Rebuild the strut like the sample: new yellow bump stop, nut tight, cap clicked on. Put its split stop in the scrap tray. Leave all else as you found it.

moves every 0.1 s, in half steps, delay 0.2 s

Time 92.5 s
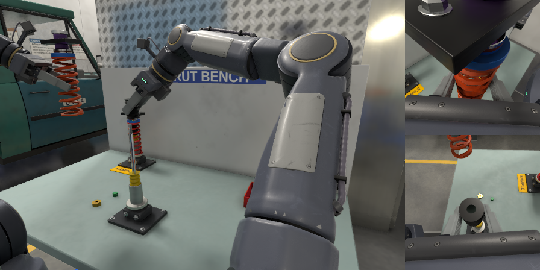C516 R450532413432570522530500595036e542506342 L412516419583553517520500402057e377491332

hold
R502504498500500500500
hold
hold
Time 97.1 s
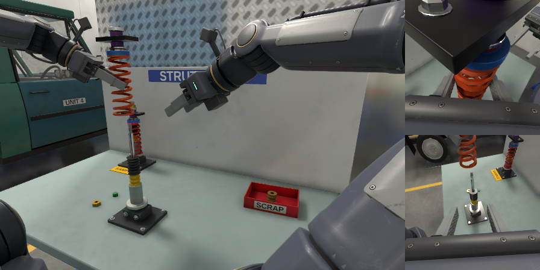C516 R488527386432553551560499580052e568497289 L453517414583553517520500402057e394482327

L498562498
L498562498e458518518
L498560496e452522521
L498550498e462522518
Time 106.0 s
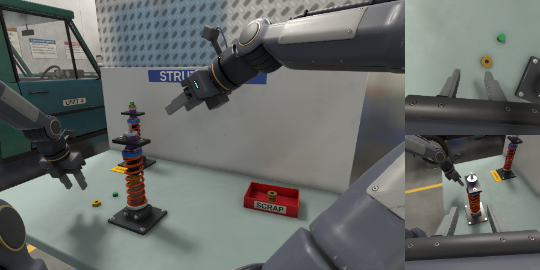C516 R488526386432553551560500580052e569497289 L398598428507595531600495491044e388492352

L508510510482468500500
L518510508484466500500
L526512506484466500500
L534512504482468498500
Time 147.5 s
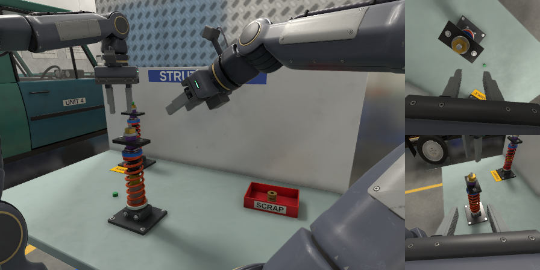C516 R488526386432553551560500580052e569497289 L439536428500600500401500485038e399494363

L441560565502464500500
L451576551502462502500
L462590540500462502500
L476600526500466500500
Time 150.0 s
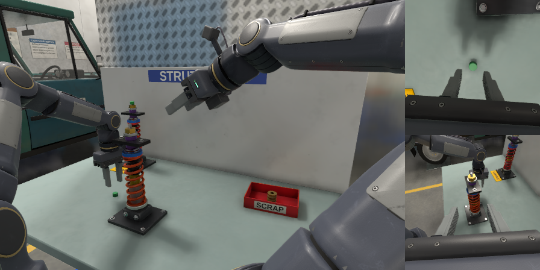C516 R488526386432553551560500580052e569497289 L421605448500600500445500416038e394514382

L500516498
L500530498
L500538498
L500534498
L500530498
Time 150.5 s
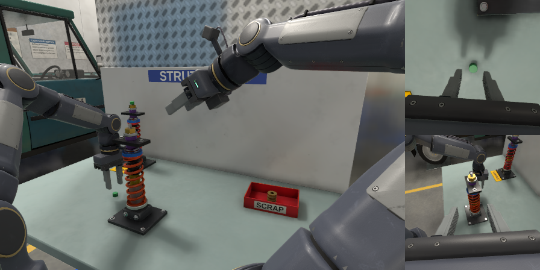C516 R488526386432553551560500580052e569497289 L421610448500600499445500416038e394516384

L500524498
L498518498
hold
L500502498
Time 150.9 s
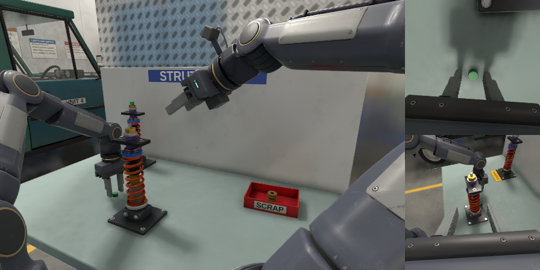C516 R488526386432553551560500580052e569497289 L421616448500600500445500416038e394519385

hold
L502498498502500500462
hold
hold
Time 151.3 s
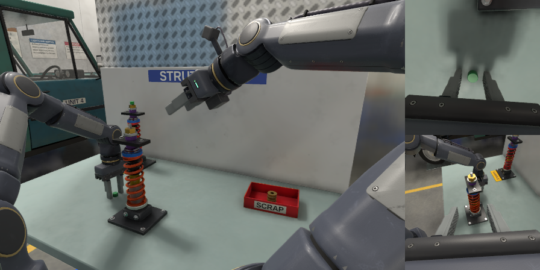C516 R488526386432553551560500580052e569497289 L421617448500600500445500416038e394519385

hold
hold
hold
hold
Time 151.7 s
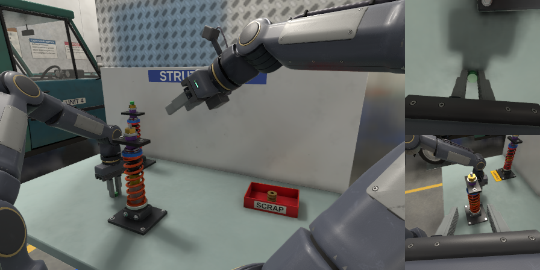C516 R488526386432553551560500580052e569497289 L421617448500600500445500416018e394519385

hold
L500486498
L500468498
L500440500500496500500
L500418500500492500500
L500400498500484500500
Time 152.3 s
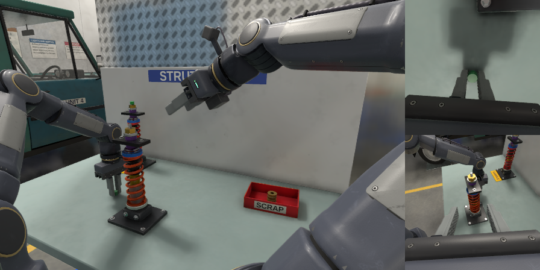C516 R488526386432553551560500580052e569497289 L421613448500600500445500416018e394516383

L500390498500476500500
L500386498500472500500
L500388498498472500500
L500386498498472500500
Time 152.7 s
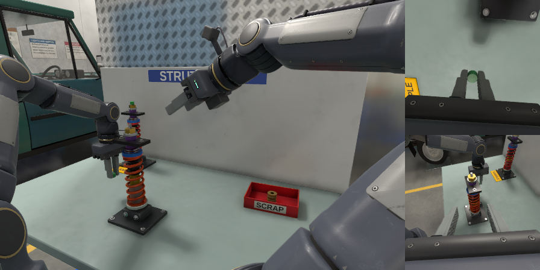C516 R488526386432553551560500580052e569497289 L421592448500600501457501410018e396507377

L500388496500472500500
L504388494500470500500
L510392488500470500500
L518396476500468500500
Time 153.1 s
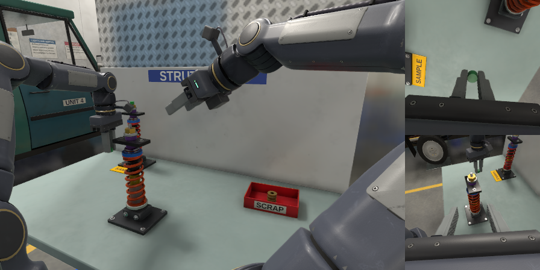C516 R488526386432553551560500580052e569497289 L421568448500600500477500403018e399501372

L530400464500466500500
L545414448500464500500
L555430437500464500500
L563448425500464500500
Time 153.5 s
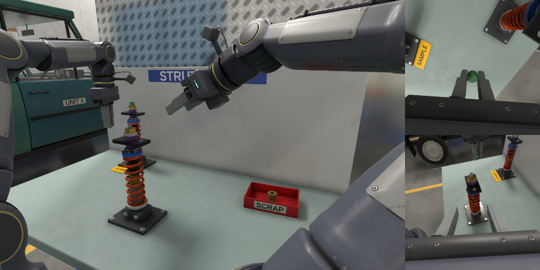C516 R488526386432553551560500580052e569497289 L426546443500600500502500400018e403496367

L569464421498466500500
L571480419498470500500
L569490421498474500500
L557496433500478498500
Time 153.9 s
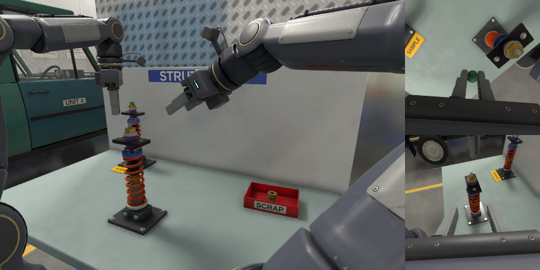C516 R488526386432553551560500580052e569497289 L439536427500600500527500404018e404489357

L541504450500484498500
L522514472500490498500
L510520486
L502512496
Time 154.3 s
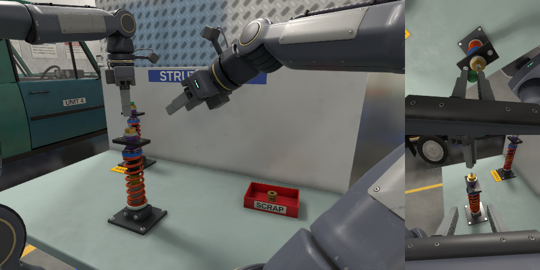C516 R488526386432553551560500580052e569497289 L450536414500600500540500409018e404486351

hold
L498498498500500500500
hold
hold
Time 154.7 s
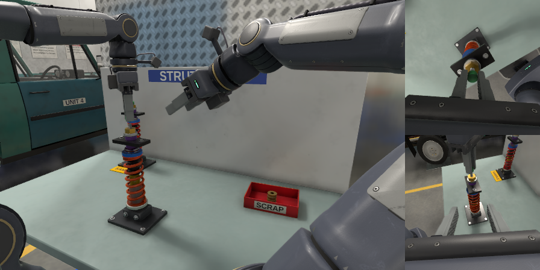C516 R488526386432553551560500580052e569497289 L451539414500600500541500409018e404486351

L500500498
L500502500
L500506500
L500510500
L500512498
L500514498
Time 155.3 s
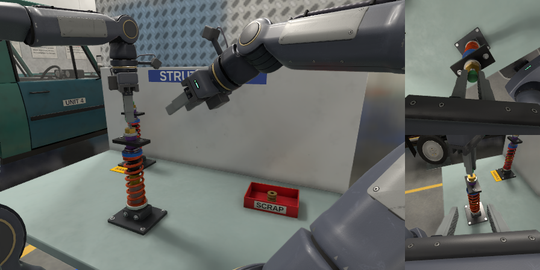C516 R488526386432553551560500580052e569497289 L451540414500600500541500409018e404486351

L500512498
L500508498
hold
hold
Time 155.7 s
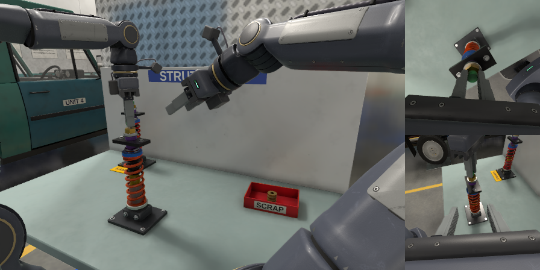C516 R488526386432553551560500580052e569497289 L451542414500600500541500409018e404486351

L500508498
L500514498
L500520498
L498526498
hold
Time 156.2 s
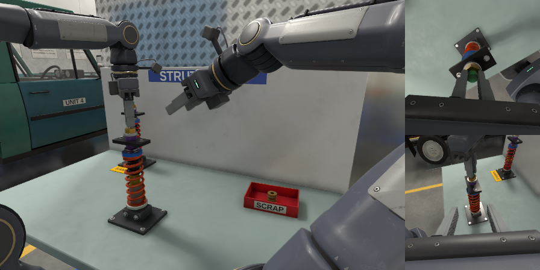C516 R488526386432553551560500580052e569497289 L451543414500600501541501409018e404486351

hold
L500518498
L500510498
L500502498
L500496498
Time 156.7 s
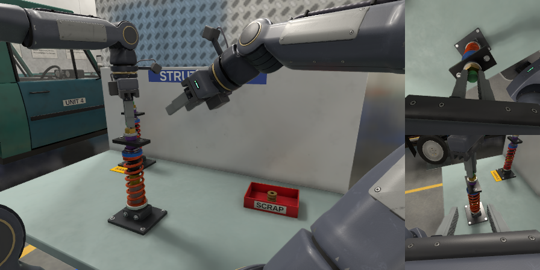C516 R488527386432553551560500580052e569497289 L451543414500600501541501409018e404486351

hold
L500494498
hold
hold
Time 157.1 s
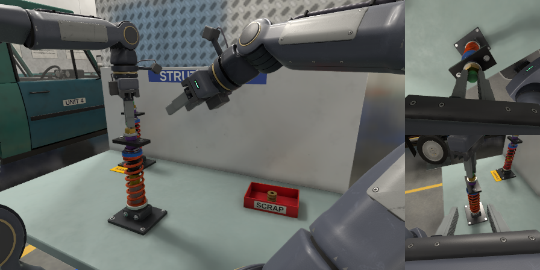C516 R488526386432553551560500580052e569497289 L451543414500600500541500409018e404486351

L500494498500500500533
hold
hold
hold
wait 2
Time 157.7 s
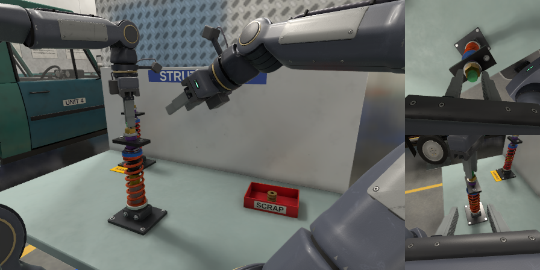C516 R488526386432553551560500580052e569497289 L451542414500600500542500409046e404486351

L498494498
L498482498
L500462498
L500442496
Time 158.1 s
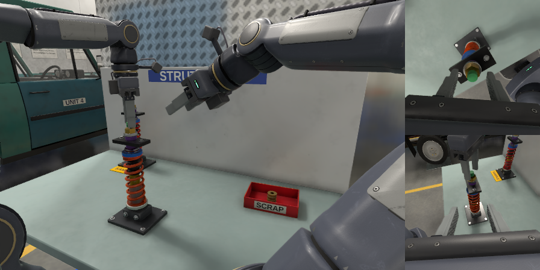C516 R488526386432553551560500580052e569497289 L451541414500600500541500409051e404486351

L494434482
L486442462
L481456438
L473472416
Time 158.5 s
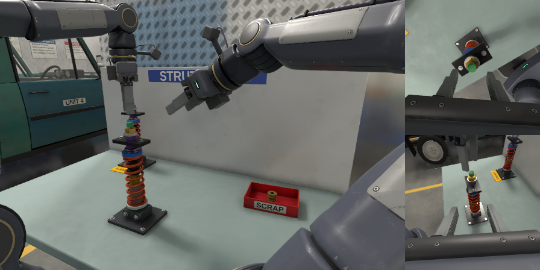C516 R488526386432553551560500580052e569497289 L450530412500600500541500409051e404485348

L471480404
L471484410
L479488428
L485490450
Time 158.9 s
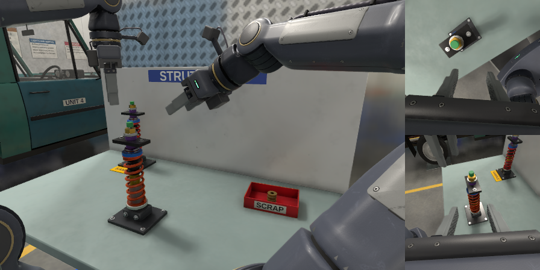C516 R488526386432553551560500580052e569497289 L445524394500600501542500409051e396483333

L492494472
L496496488
hold
hold
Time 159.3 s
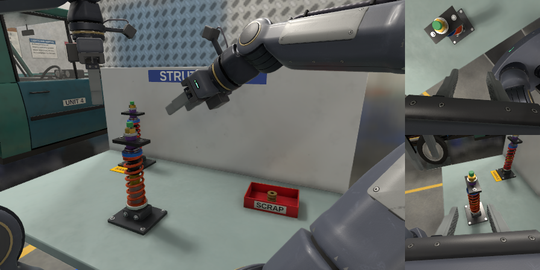C516 R488526386432553551560500580052e569497289 L442522385500600500541500409051e393483327

hold
hold
L498500498
hold
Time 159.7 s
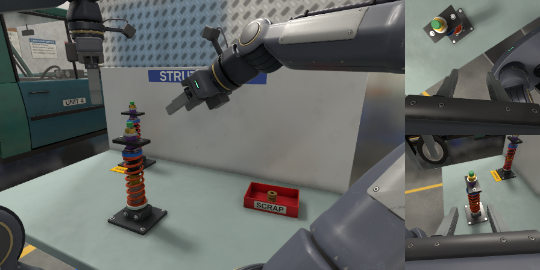C516 R488526386432553551560500580052e569497289 L442522385500600500541500409051e393483328

hold
hold
hold
hold
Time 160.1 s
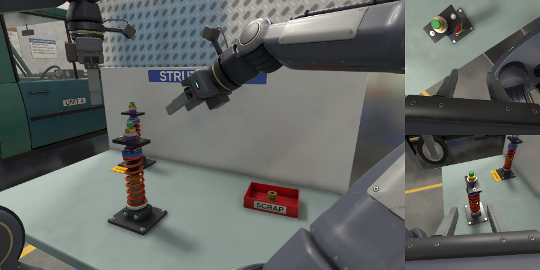C516 R488526386432553551560500580052e569497289 L442522385500600500541500409051e393483327

done
